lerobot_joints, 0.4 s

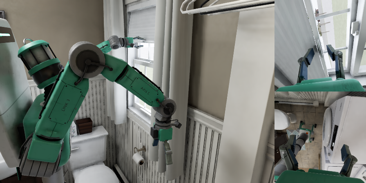R joints 158 2 3 107 -4 -51 5, 470 -278 1254, 0 0 -100, 0 -100 0, 116. L joints 147 54 66 84 -122 -47 -38, 647 482 1686, 99 17 0, 0 0 -100, 40. Torso joints 482. Base. Camera 156 -893 1723, 30 91 -28, 95 -32 1
{"right_j1.pos": 158.1, "right_j2.pos": 2.3, "right_j3.pos": 3.1, "right_j4.pos": 107.4, "right_j5.pos": -4.0, "right_j6.pos": -50.9, "right_j7.pos": 4.5, "right_grip.pos": 100, "left_j1.pos": 147.2, "left_j2.pos": 53.9, "left_j3.pos": 65.7, "left_j4.pos": 83.9, "left_j5.pos": -121.7, "left_j6.pos": -46.5, "left_j7.pos": -38.0, "left_grip.pos": 34, "t1.pos": 482.3, "forward.pos": 0.0, "left.pos": 0.0, "turn_left.pos": 0.0}

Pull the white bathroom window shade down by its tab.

{"right_j1.pos": 158.0, "right_j2.pos": 2.2, "right_j3.pos": 3.1, "right_j4.pos": 107.4, "right_j5.pos": -4.0, "right_j6.pos": -50.8, "right_j7.pos": 4.5, "right_grip.pos": 100, "left_j1.pos": 154.5, "left_j2.pos": 61.2, "left_j3.pos": 66.6, "left_j4.pos": 98.2, "left_j5.pos": -121.9, "left_j6.pos": -55.7, "left_j7.pos": -36.3, "left_grip.pos": 34, "t1.pos": 483.2, "forward.pos": 0.0, "left.pos": 0.1, "turn_left.pos": 0.0}
